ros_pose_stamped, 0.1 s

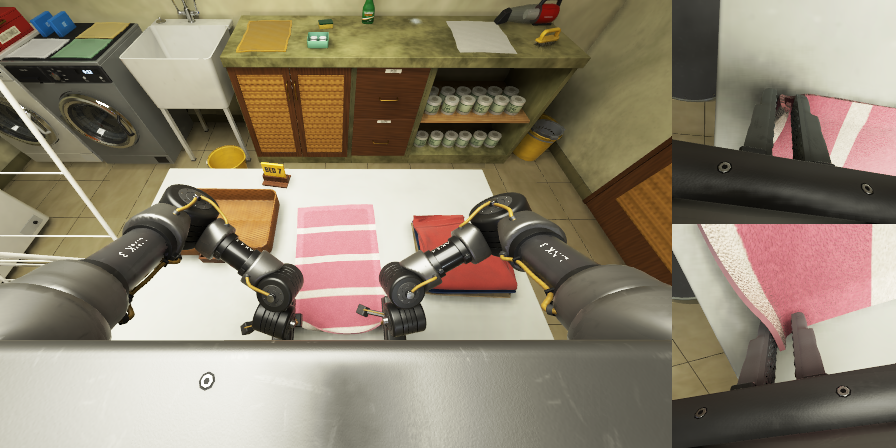R 261 -148 23, 14 0 -99, 99 0 14, 15. L 258 133 25, 14 0 -99, 99 0 14, 15. Base. Head 0 58. Camera 119 0 789, 53 0 -85, 0 -100 0
right_pose: {position: {x: 0.2610, y: -0.1480, z: 0.0225}, orientation: {x: 0.705, y: 0.706, z: 0.051, w: 0.049}}
right_gripper: {position: 0.0151}
left_pose: {position: {x: 0.2575, y: 0.1333, z: 0.0254}, orientation: {x: 0.704, y: 0.707, z: 0.050, w: 0.047}}
left_gripper: {position: 0.0150}
base: {forward: 0.0000, left: 0.0000, turn_left: 0.000}
head: {pan: -0.001, tilt: 1.012}

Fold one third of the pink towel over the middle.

right_pose: {position: {x: 0.2610, y: -0.1478, z: 0.0231}, orientation: {x: 0.705, y: 0.706, z: 0.050, w: 0.049}}
left_pose: {position: {x: 0.2574, y: 0.1328, z: 0.0254}, orientation: {x: 0.704, y: 0.707, z: 0.050, w: 0.047}}
